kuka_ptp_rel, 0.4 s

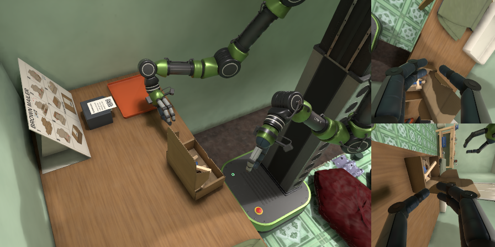R joints 17 24 74 30 -107 -105, 574 -187 130, -7 94 -33, -3 33 94, 13, tips 0 -16 145, 12 15 147, -12 15 147. L joints -27 -14 140 -49 -77 -138, 450 181 224, 41 20 -89, 80 40 46, 23, tips 0 21 146, 12 -20 147, -12 -20 147. Torso joints 652. Base. Camera 915 513 1019, -34 -56 -76, -88 46 5

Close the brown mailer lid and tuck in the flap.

R: PTP_REL {A1 -1.20, A2 -0.79, A3 -1.13, A4 -0.10, A5 2.25, A6 0.09}
R: GRIP(13.1)
L: PTP_REL {A1 -1.88, A2 10.96, A3 -4.25, A4 7.65, A5 1.69, A6 -9.88}
L: GRIP(23.2)
